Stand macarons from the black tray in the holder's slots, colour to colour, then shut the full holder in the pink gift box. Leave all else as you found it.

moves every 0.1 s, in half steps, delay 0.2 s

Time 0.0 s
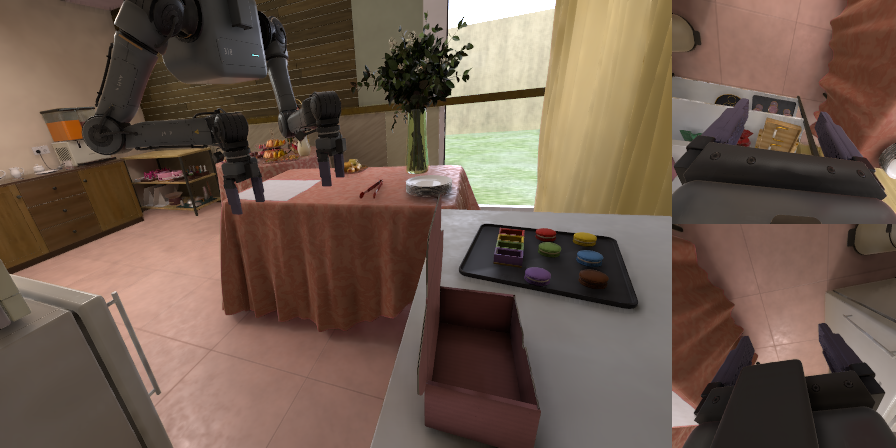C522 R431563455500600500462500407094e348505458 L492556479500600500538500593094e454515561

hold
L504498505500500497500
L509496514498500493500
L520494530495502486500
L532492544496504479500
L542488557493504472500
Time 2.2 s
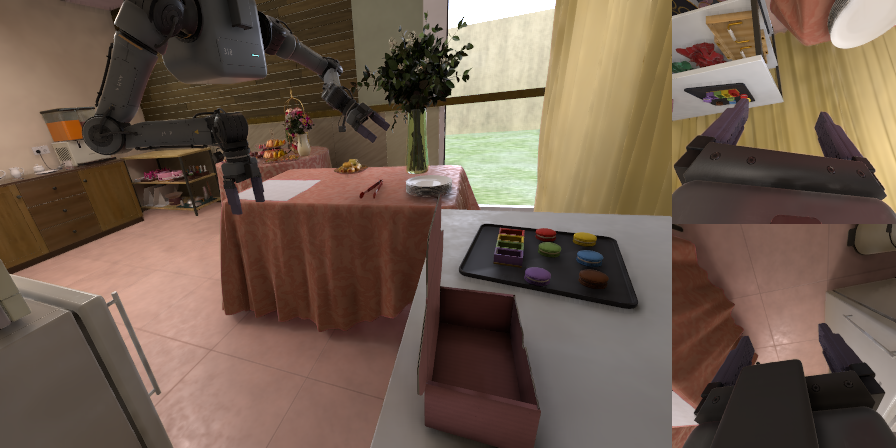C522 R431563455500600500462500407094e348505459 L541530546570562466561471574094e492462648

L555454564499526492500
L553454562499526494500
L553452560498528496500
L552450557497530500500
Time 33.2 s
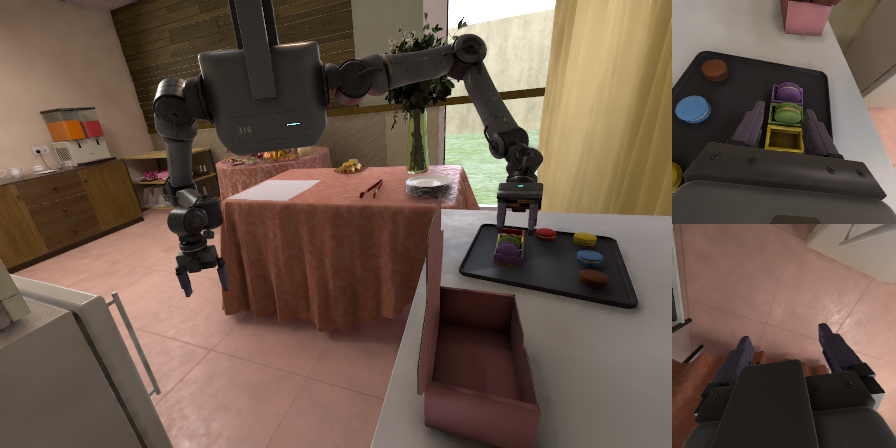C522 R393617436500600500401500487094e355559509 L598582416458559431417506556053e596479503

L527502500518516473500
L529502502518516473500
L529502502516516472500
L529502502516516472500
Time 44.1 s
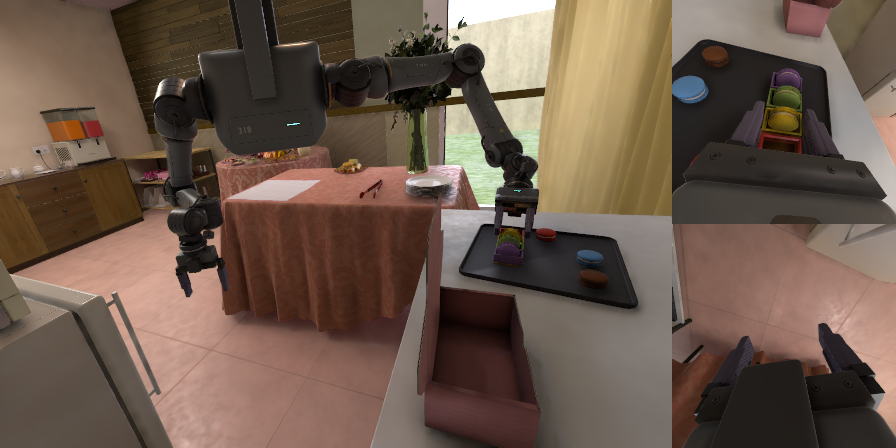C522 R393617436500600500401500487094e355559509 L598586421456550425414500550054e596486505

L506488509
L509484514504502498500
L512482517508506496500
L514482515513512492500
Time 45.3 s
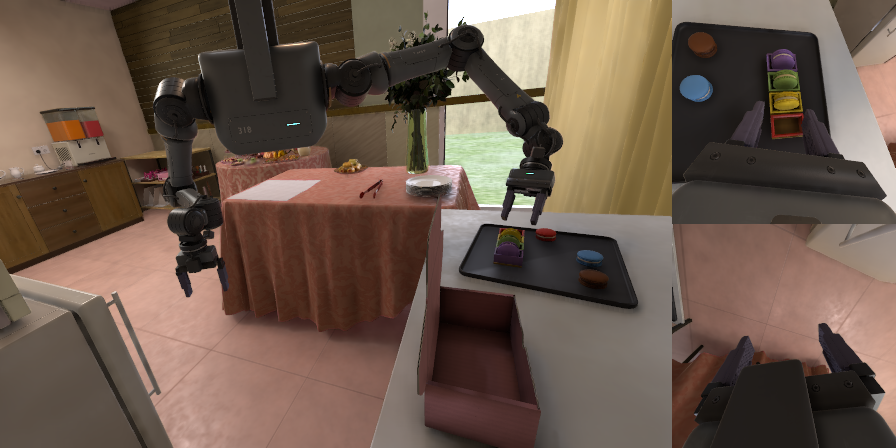C522 R393617436500600500401500487094e355559509 L606581427455578457432501573054e595473503

L515500506516520475500e501496478
L514500505516520475500
L515502504515520474500
L516502502515520474500
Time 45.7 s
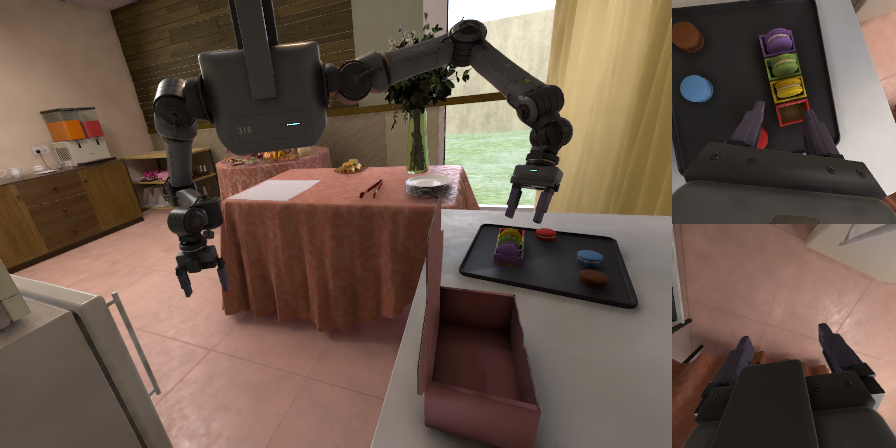C522 R393617436500600500401500487094e355559509 L609581428466590474444503583054e595472498

L514502501513518472500
L514502501512516471500
L514504501512516471500
L516504499512516471500
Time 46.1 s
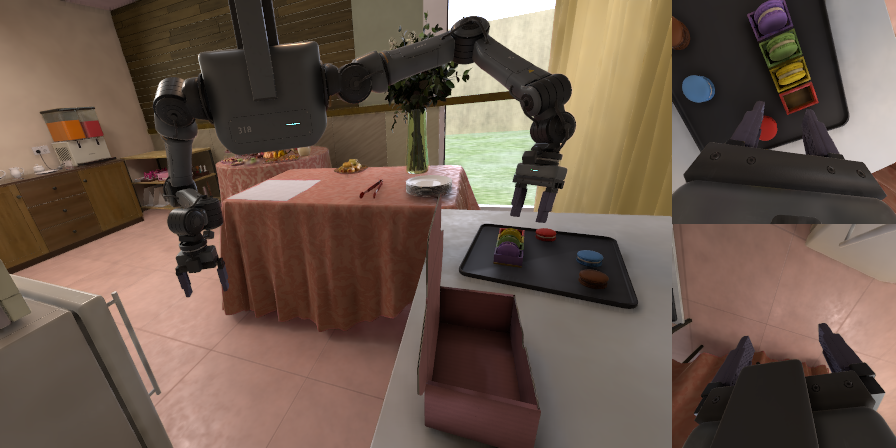C522 R393617436500600500401500487094e355559509 L612581429481597486456504590054e595469493

L516502499512516471500
L516502499510514470500
L516504499511514468500
L515502496511514468500
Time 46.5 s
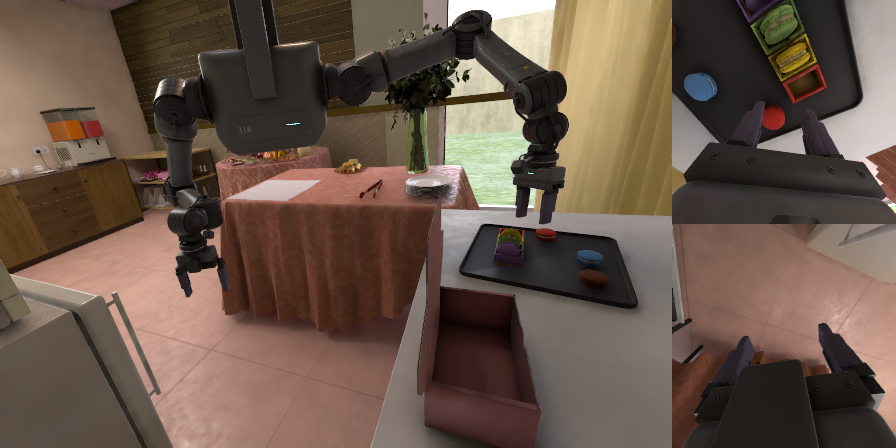C522 R393617436500600500401500487094e355559509 L615582428502600496468505595054e594467488

L514502495511512468500
L515502496510512467500
L514504498508512469500
L512502497509510472500
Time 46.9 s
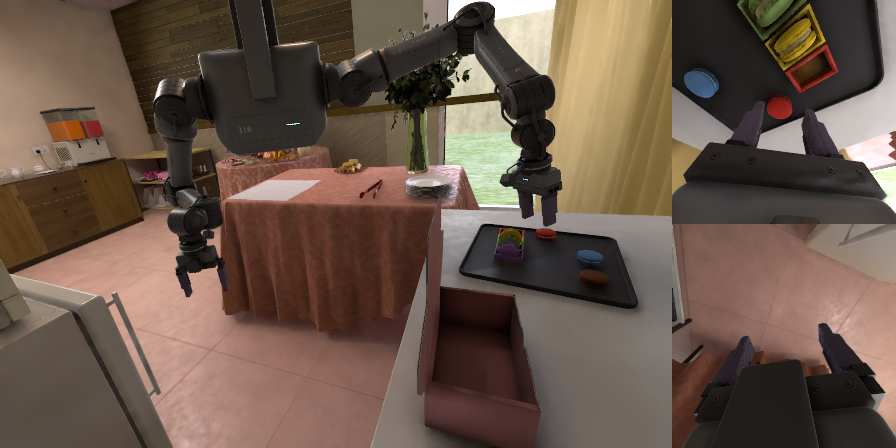C522 R393617436500600500401500487094e355559509 L619582428530595503480503598054e592465479

L511500496508508473500
L508500496504506481500
L504502498503504490500
L502500501502500494500
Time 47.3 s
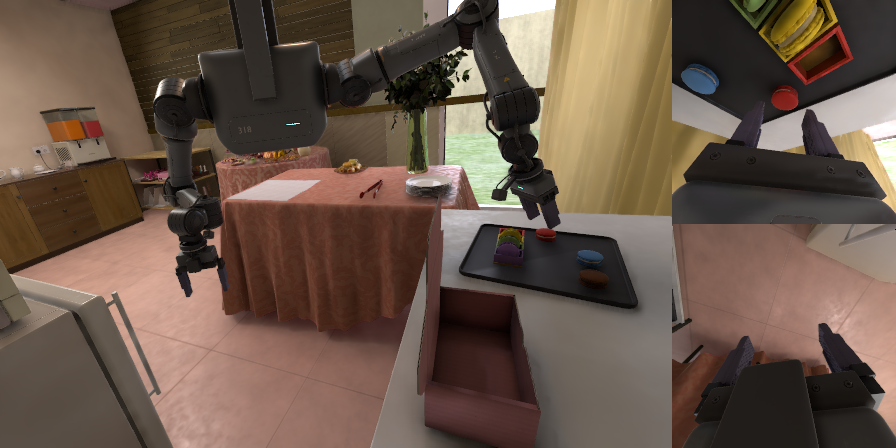C522 R393617436500600500401500487094e355559509 L621583427547588505487501599054e590464470

hold
L501500498500500500500
hold
hold
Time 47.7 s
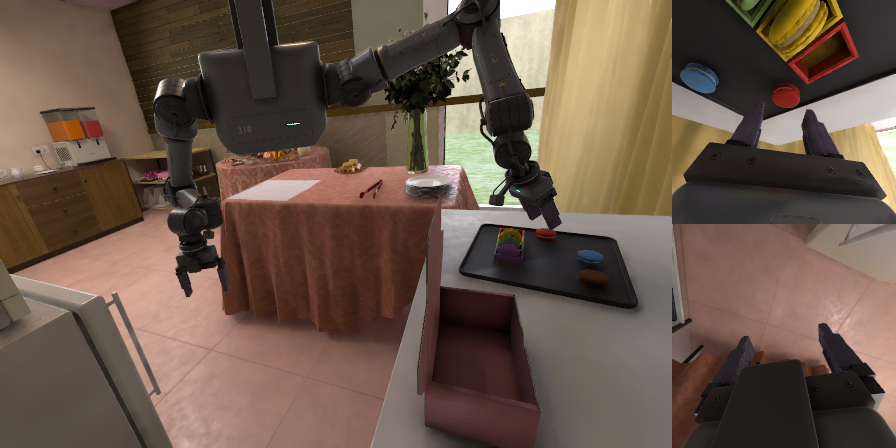C522 R393617436500600500401500487094e355559509 L622583427550587506488500599054e590464468

L499508502
L499516502
L500528500
L501536498
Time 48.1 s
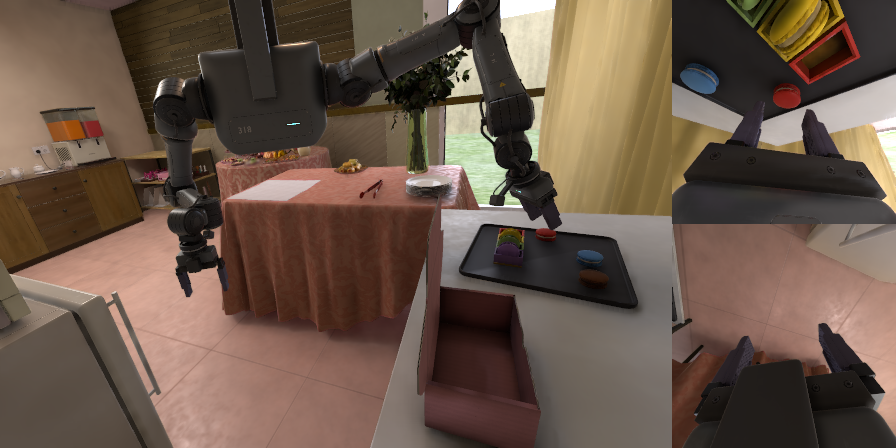C522 R393617436500600500401500487094e355559509 L621584427550587506488500599054e590465467

L500534500
L499528502
L500518500
L500510500
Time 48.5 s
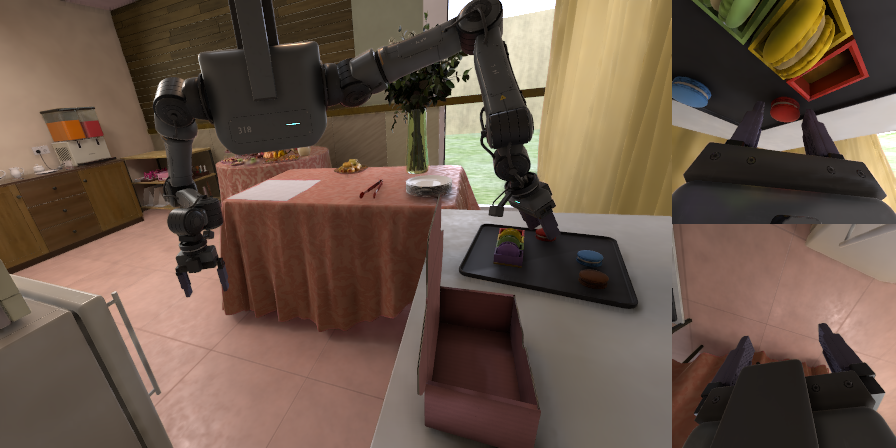C522 R393617436500600500401500487094e355559509 L622592427550587506488500599054e590469463

hold
hold
L500500500500500500489
hold
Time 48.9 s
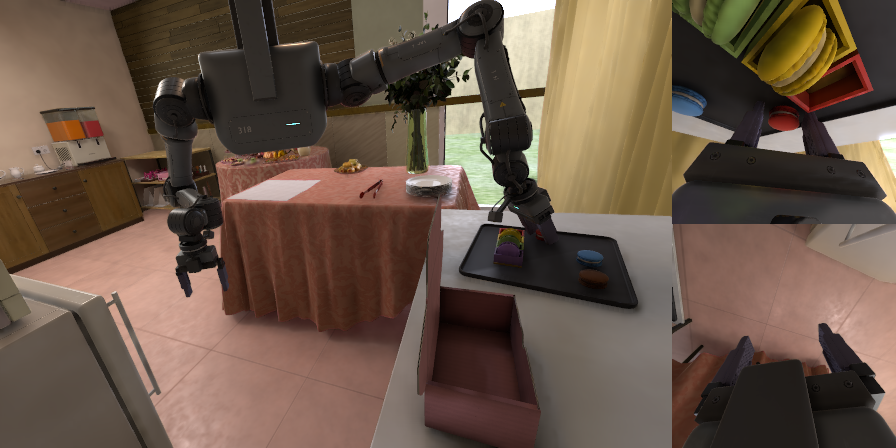C522 R393617436500600500401500487094e355559509 L622593427550587506488500599054e590470463

hold
hold
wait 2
L500492500499500502500
L500484500498498503500e506494522
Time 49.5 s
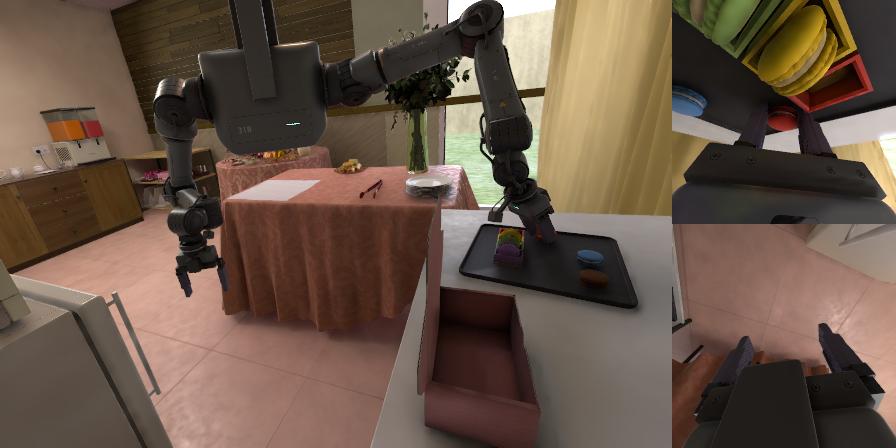C522 R393617436500600500401500487094e355559509 L622593427550587506488500599043e590470463

L500474500495496506500e510490537
L499464502494494511500
L497460500490490517500
L494462501486488522500
